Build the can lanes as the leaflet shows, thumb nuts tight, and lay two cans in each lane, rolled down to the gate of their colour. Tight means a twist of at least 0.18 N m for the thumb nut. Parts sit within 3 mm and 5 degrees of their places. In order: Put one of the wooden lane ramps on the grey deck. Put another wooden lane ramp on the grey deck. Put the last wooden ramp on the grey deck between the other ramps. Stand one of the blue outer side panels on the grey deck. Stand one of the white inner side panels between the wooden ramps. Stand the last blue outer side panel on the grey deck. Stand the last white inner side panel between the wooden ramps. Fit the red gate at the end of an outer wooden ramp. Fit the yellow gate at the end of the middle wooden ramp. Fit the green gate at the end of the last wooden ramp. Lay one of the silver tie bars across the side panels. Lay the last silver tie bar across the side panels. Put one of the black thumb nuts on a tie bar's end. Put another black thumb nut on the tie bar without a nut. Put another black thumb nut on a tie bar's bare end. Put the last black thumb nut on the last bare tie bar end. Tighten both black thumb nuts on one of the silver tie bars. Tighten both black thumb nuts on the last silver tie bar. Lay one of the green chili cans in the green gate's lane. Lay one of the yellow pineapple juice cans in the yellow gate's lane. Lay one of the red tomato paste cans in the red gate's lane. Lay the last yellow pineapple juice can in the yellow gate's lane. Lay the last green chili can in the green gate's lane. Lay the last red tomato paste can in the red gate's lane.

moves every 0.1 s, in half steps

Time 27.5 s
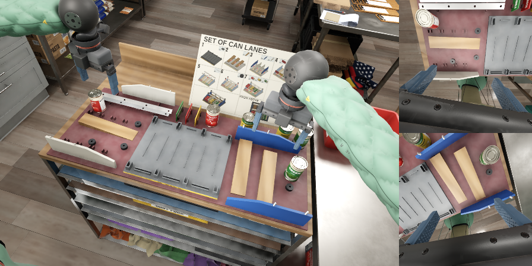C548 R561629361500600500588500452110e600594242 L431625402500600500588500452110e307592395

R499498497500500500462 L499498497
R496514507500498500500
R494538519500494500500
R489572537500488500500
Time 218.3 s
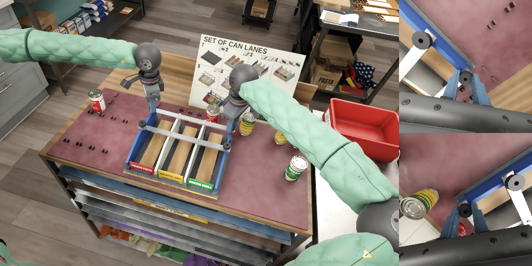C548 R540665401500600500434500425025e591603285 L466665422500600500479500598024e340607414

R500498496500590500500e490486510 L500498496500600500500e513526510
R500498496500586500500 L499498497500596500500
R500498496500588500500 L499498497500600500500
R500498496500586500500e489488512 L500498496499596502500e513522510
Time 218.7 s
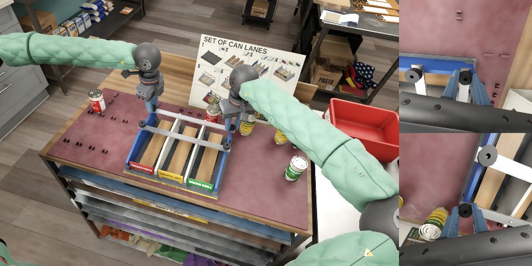C548 R540665401500600500402500480025e590599284 L466665422500600500549500587024e340612415

R500498496500590500500 L500498496500600500500
R498498495500588500500 L500498496500596500500
R498498495500588500500e488484514 L500498496499586502500e513518505
R498498495500586500500 L500498496500574500500
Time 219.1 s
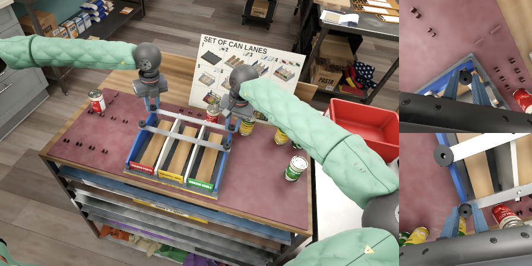C548 R540665401500600500410500543025e588594284 L466665422500600500593500537024e340615416

R498498495500580500500 L500498496500558500500
R497498496499570502500 L499498497500544500500
R501498498499558502500e487488516 L499498497500526500500
R501498498500544500500
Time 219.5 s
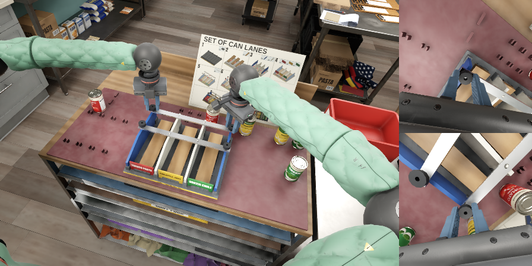C548 R540665401499600500443500582025e586590284 L466665421500600500600500506025e340617416

R501498498501524498500
hold
hold
R501498498500532500500 L499498497500542500500
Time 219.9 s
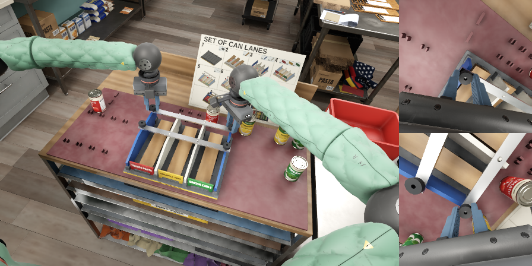C548 R540665401500600500452500588023e585588284 L466665422500600500600500506025e340617416

R499498497500564500500 L499498497500576500500e513514505
R499496497500578500500 L498498499500560500500
R499498497500574500500
R499498497500548500500
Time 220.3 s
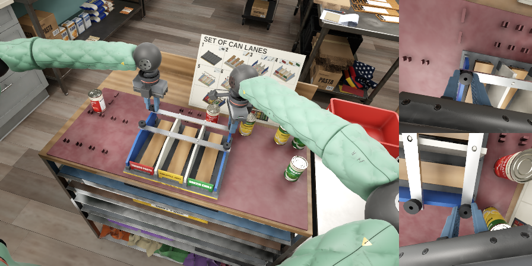C548 R540665401500600500498500600023e583584284 L466665422501600500595499470024e340618416

R501496498500520500500
hold
hold
R502498497500504500517 L499496497502502501517
hold
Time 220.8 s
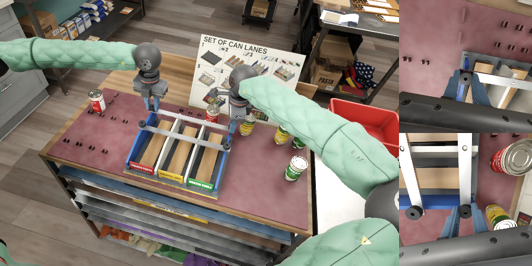C548 R540665401500600500505500600023e583584284 L466665422500600500595500470023e340618416

hold
R499496497
hold
hold
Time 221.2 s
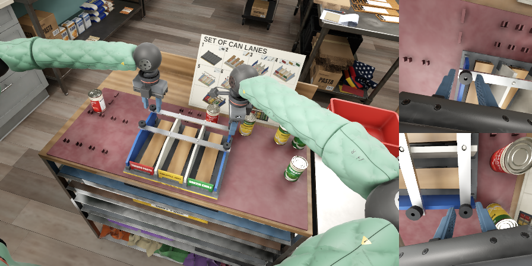C548 R540665401500600500507500600040e583584283 L466665422500600500595500469040e340618416

hold
hold
R499470497 L499472497500498500500
R500446496500490500500 L500446496500490500500
R497442489500454500500e501500503 L497442489500458500500
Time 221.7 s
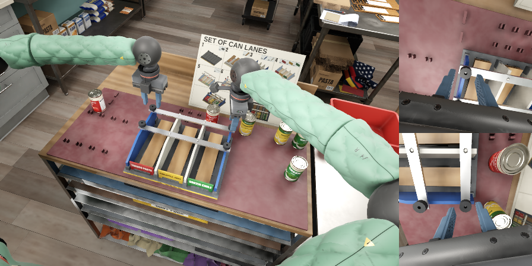C548 R540659401500600500500500600040e582582282 L466658421500600500597500475040e340616416

R495460484500416500500e510518503 L496458482500420500500
R496474482500398500500e517532503 L495474481500400500500
R496486482500392500500e519538503 L496486482500394500500e506478494
R495492481500390500500e519538503 L496490479500392500500e503476495
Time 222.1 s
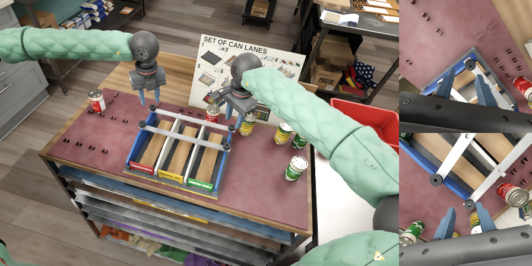C548 R539654397500600500432500574040e586586280 L465654418500600500589500546040e339609414

R496494479500390500500e519538503 L494492478500392500503e503478495
R494496478500388500500e518540505 L494494478500390500500e503480495
R495496481500390500500e515538506 L494496478500392500500e503482495
R495496481500388500500e515538506 L494498478500390500500e503482495
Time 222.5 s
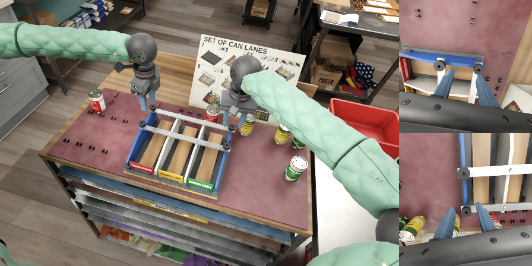C548 R538653393500600500400500500040e590592278 L464653413500600500529500596043e338604412

R495498481500390500500e512536507 L495498481500392500500e503482495
R493500480500390500500e512536507 L495500481500392500500e504480493
R495500481500390500500e512536507 L494500478500392500500e504478493
R495498481500390500500e512534507 L494498478500392500500e504478493
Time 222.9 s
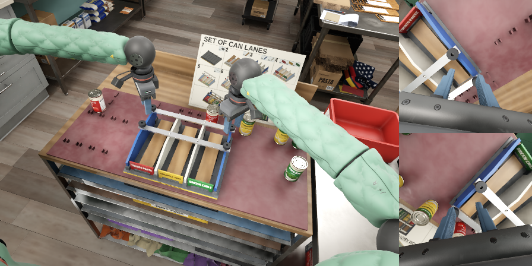C548 R537654390500600500431500428040e593598276 L463654410500600500452500588043e337598410

R493502480500388500500e510534506 L494500478500390500500e504478493
R495500481500390500500e510534506 L493502480500392500500e507478492
R496500482500390500500e509534505 L493500480500394500500e508476490
R495500481500388500500e508532507 L493500480500392500500e508474490
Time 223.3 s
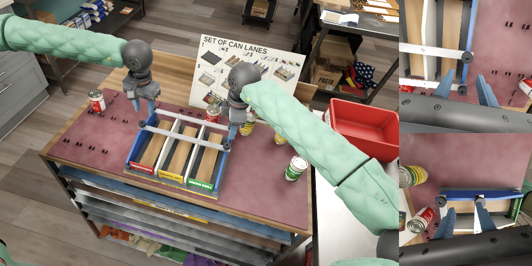C548 R536654386500600501504501400040e596604275 L462655406500600500404500528043e336592407

R493502480500390500500e508530507 L496500479500392500500e508474490
R493502480500388500500e508530507 L494500478500390500500e511470488
R495500481500390500500e506530506 L494502478500392500500e511472488
R494500483498390499500e506530506 L495500481500398500500e511472488
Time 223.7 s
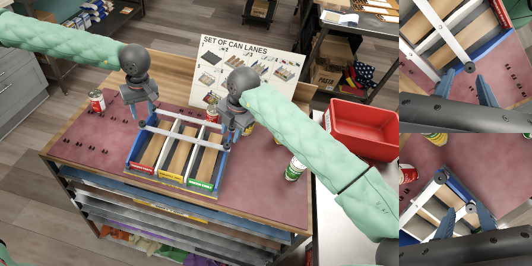C548 R535655383500600501569500428040e598609273 L461655402500600500409500458043e335585403

R494500483498392499500e505528507 L494500483500406500500
R494502483500394500500e506528506 L494502485500424500500
R494504483500402500500e505524503 L496502491500450500500
R494502485500422500500 L498500495500474500500
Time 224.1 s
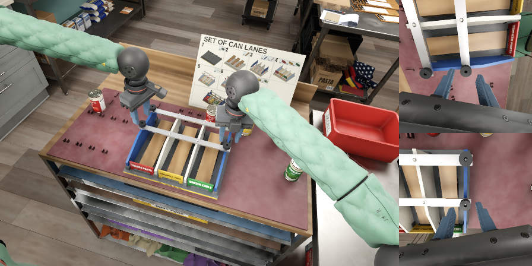C548 R534656379500600500600500504040e600613272 L460656399500600500446500416043e335579400

R496502491500448500500
R498500495500474500500
R499498497500490500500
hold
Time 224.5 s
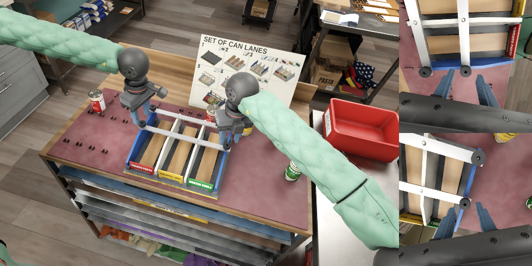C548 R534657378500600500598500522040e600616272 L460656399500600500448500415043e335579400

hold
hold
hold
R497498498
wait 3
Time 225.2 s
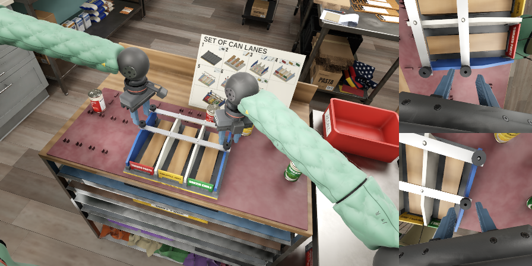C548 R534657378500600500598500521040e600615272 L460656399500600500447500415043e335579400

R498510499500486500500 L497510498500484500500
R498522499500474500500 L497522498500470500500
R498532499500478500500 L499532497500474500500
R499534497 L499534497500486500500
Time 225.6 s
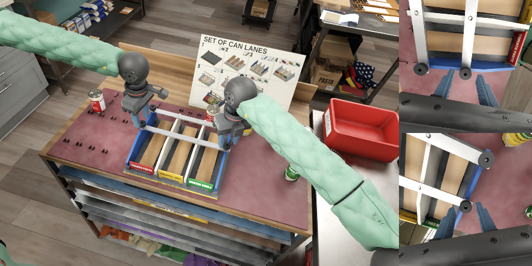C548 R534661378500600500594500533040e601618272 L460661399500600500461500408043e336579400

R499522497 L499522497
hold
R498496499500498500500
R498496499500498500480 L497498498500500500477
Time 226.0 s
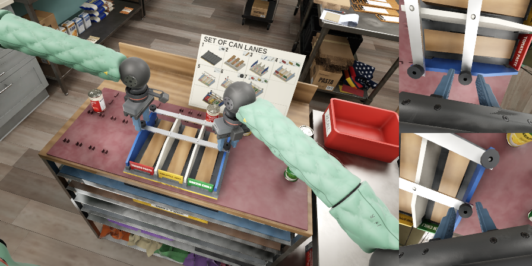C548 R534664378500600500594500535040e601620272 L460664399500600500462500407043e336580401

L498498499
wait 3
L499498497500500500494
R499496497500500500495
hold
hold
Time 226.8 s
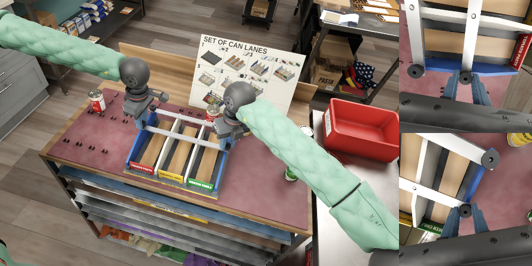C548 R534664379500600500594500535024e601620272 L460664399500600500463500407025e336580401

R499496497500546500500e496492507 L499498497500544500500
R498498499500590500500 L499498497500590500500
R498498499500608500500e494484506 L499498497500608500500e505540524
R499496497500608500500 L499498497500610500500
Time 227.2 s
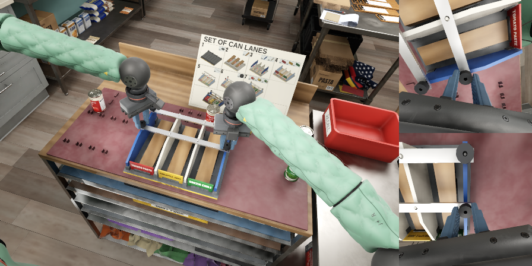C548 R534664379500600500599500485024e601617272 L460664399500600500422500437025e336585403

R499498497500610500500 L499498497500612500500e504538521
R499498497500610500500 L499498497500612500500
R499498497500608500500e493484508 L499498497500610500500e505538519
R498498499500610500500 L499498497498610499500
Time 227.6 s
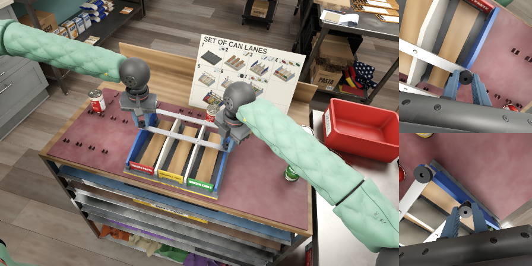C548 R534664379500600500557500418024e600613271 L460664399500600500401500514025e335592407

R498496499500608500500e493484508 L499498497498608499500e506536517
R498496499500608500500 L499498497500608500500
R499498497500610500500e493484508 L499498497500610500500e508532514
R499498497500610500500 L499498497500610500500
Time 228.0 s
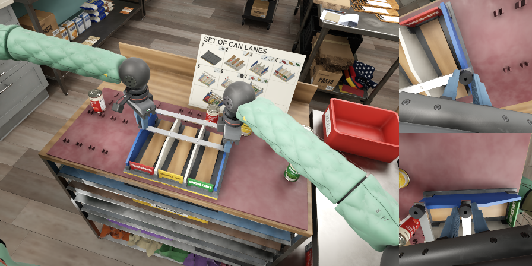C548 R534664379500600500491500400024e599609270 L460664399500600500433500574025e334598409

R499496497500610500500e492482507 L499498497500610500500e508532514
R499496497500608500500 L499498497500610500500
R498496499500608500500e491482509 L499498497500610500500e509530512
R498496499500608500500 L499498497500608500500
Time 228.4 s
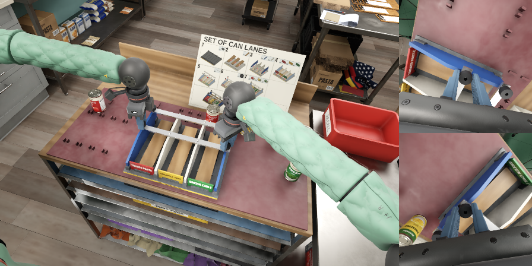C548 R534664379500600500416500445024e598604270 L460664399500600500517500598025e334604411

R498496499500610500500e491480509 L499498497500608500500e509530512
R499498497500608500500 L499498497500608500500
R499496497500610500500e491478509 L499498497500610500500e510528510
R499496497500608500500 L499498497500610500500
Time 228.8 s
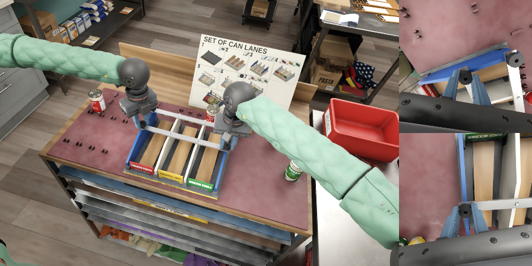C548 R534664379500600500402500522024e596599269 L460664399500600500583500557025e335609413

R499496497500610500500e488478509 L499498497500610500500e510526510
R497496498500610500500 L499498497499610502500
R497498496500610500500e485476510 L499498497500610500500e511526509
R499498497500612500500 L499498497500612500500
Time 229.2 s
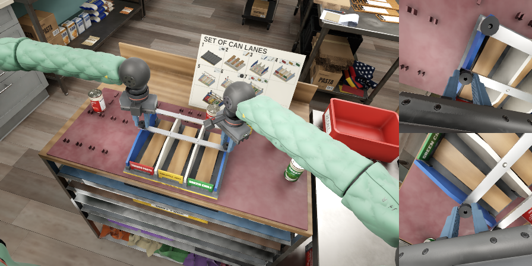C548 R534664379500600500448500585024e594593268 L460664399500600500598500479025e335614414

R499496497500610500500 L499498497500610500500e511524509
R498496499500610500500 L499498497500610500500
R498498499500608500500e482470513 L499498497500610500500e510524508
R499498497500600500500 L499498497500602500500
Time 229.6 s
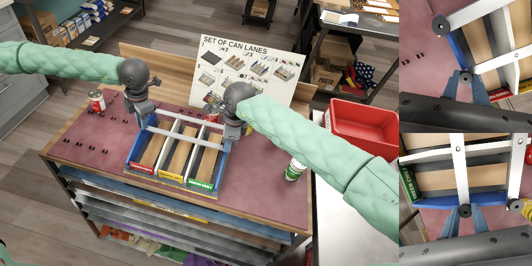C548 R534664379500600500524500597024e591587268 L460664399500600500554500416025e335618415

R499496497500568500500 L499498497500568500500
hold
hold
R499496497500500500500
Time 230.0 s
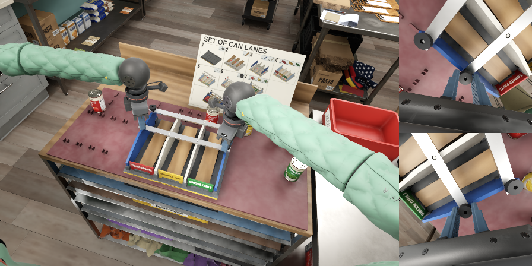C548 R534664379500600500552500585024e590584267 L460664399500600500526500404025e335620416

hold
R499496497500500500510 L499498497500500500510
R499496497500500500509 L499498497500500500508
hold
hold
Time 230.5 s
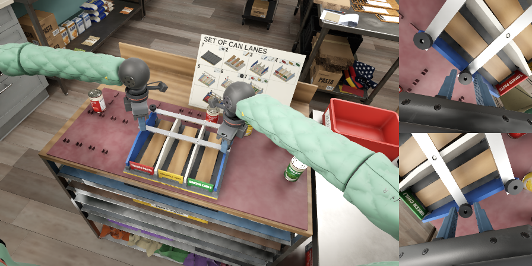C548 R534664378500600500552500585033e590584267 L460664399500600500526500404035e335620416

R498498499500492500500 L501496498500494500500
R498498499500456500500 L501496498500456500500e509494500
R501498498500418500500 L499498497500416500500
R501498498500396500500e515538515 L499498497500396500500e504484497
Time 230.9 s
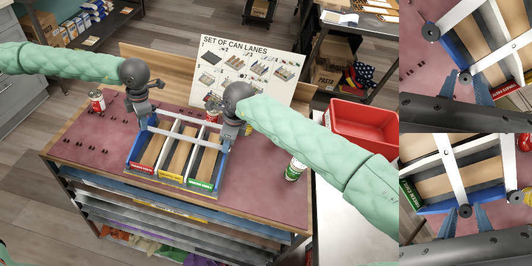C548 R534664379500600500524500597033e591587268 L460664399500600500554500416033e335618415

R499498497500392500500 L499496497500392500500
R497498496500390500500 L499496497500392500500e504484497
R499498497500390500500e511536513 L498496499500392500500
R498498499500392500500 L498496499500394500500
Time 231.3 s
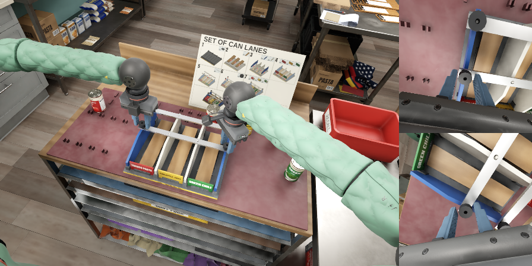C548 R534664378500600499448500585033e594594268 L460664399500600500598500479033e335613414

R498496499502392501500e508532514 L499496497500392500500e505484498
R499500497502394501500 L499498497500394500500
R499496497500394500500 L499496497500392500500e506482497
R499498497500394500500 L498498499500394500500
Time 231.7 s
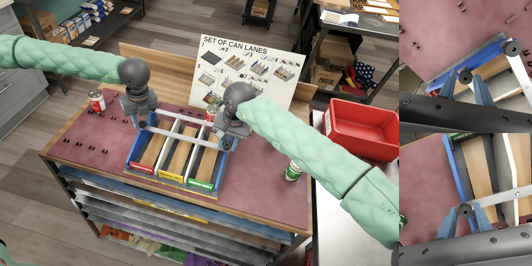C548 R534664378500600500403500524033e596599269 L460664399500600500584501554033e335609413

R498496499500390500500e506528515 L498496499501392498500e506482497
R499500497500390500500 L499498497501392498500
R498496499500392500500e504526514 L499496497500392500500e507478495
R499498497502392501500 L498498499500392500500
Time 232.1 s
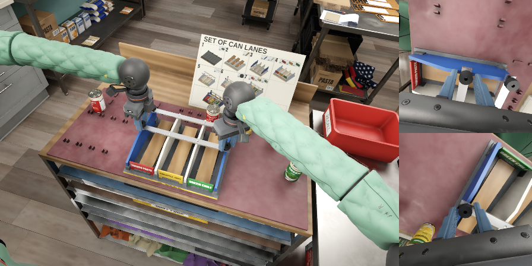C548 R534664378500600499415500447033e598604270 L460664399500600500522500598033e334604411

R498496499502392501500e505526512 L500496500500392500500
R499498497500394500500 L499498497500392500500
R498498499500392500500e503524515 L499496497500392500500e510476494
R499498497500392500500 L499498497500392500500
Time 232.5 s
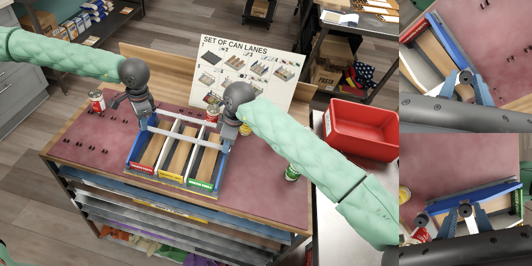C548 R534664379500600500477500403033e599609270 L460665399500600500446500584033e334599409

R499496497500392500500 L499496497502394501500
R499498497500392500500e502524513 L499498497500392500500e513476493
R500498500500390500500 L499496497500392500500
R498496499500394500500e502522513 L498496499500394500500
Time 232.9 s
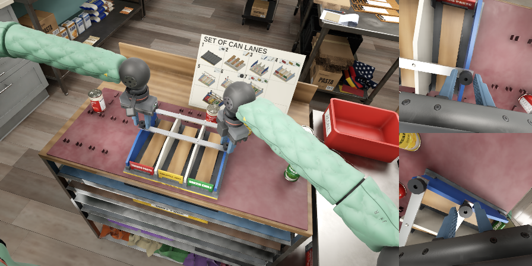C548 R534664379500600500554500416033e600613271 L460664399500600500402500521033e335593407

R499498497500394500500 L498496499500394500500
R499498497500394500500e500522512 L498496499500394500500e515472490
R498498499500394500500 L499496497500394500500
R498496499500390500500e499518513 L499496497500392500500
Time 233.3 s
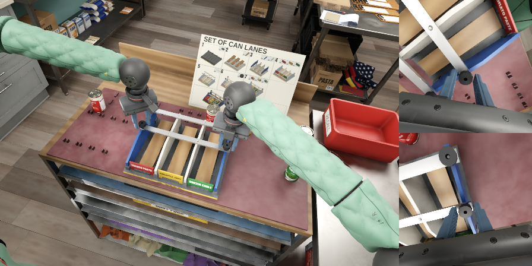C548 R534664379500600500598500478033e601617272 L460664399500600500416500446033e335587404

R499498497500400500500 L499498497500400500500
R498496499500438500500 L498498499500438500500
R498498499500478500500 L498498499500478500500
hold
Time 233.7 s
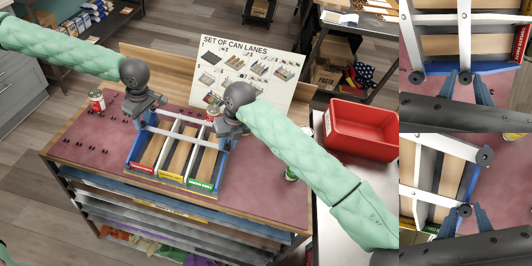C548 R534664378500600500597500526033e601619272 L460664399500600500450500413033e336583402

R498498499500500500487 L499496497500500500487
hold
hold
R499496497 L498498499
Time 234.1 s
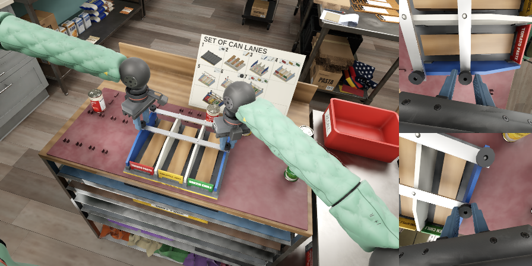C548 R534664379500600499597500526024e601619273 L460664399500600500451500413033e336583402

hold
R499496497501500498495
hold
hold
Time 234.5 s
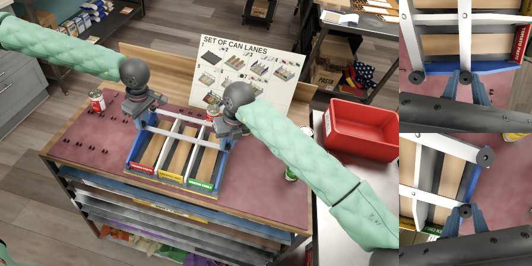C548 R534664379500600500596500526024e601619272 L460664399500600500451500413025e336583402

R499496497500508500500 L499496497500508500494e511500504
R499496497500544500500 L499498497500544500500e510514510
R499496497500586500500 L499498497500584500500
R499496497500604500500e495486504 L499498497500604500500
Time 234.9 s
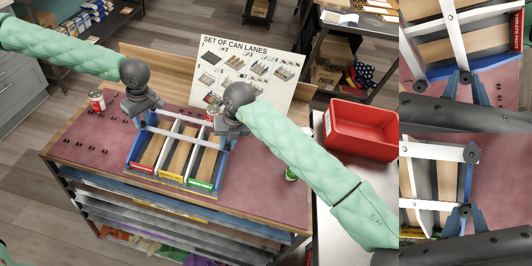C548 R534664379500600500600500495024e601618272 L460664399500600500426500433025e336585403

R497496496500608500500 L499498497500610500500
R497496496500608500500 L499498497500608500500e505536519
R499496497500608500500 L499498497500608500500
R499496497500610500500e494484506 L499498497500612500500e506534517
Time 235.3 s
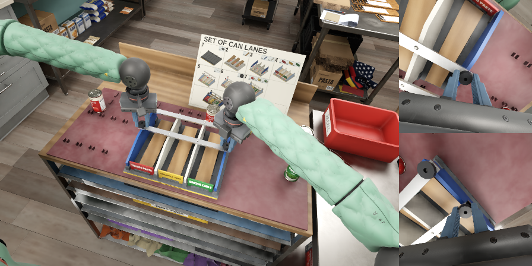C548 R534664379500600500566500425024e600614271 L460664399500600500400500506025e335592407

R498496499500610500500 L499498497500612500500
R498496499500610500500e494482506 L499498497500610500500e507534516
R498496499500610500500 L499498497498608499500
R499496497500610500500 L499498497498608499500e506532515
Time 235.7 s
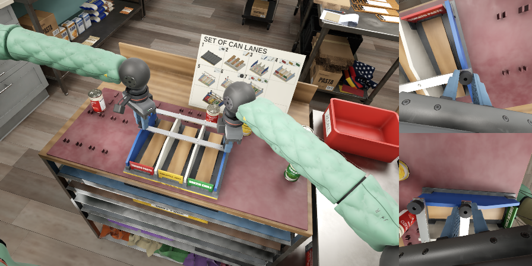C548 R534665379500600500493500400024e599610271 L460664399500600500435500576025e334598409

R499496497500612500500 L501498498500612500500
R499496497500612500500e492480507 L501498498500612500500
R498496499500610500500 L499498497500610500500
R498496499500610500500 L499498497500610500500e508528511
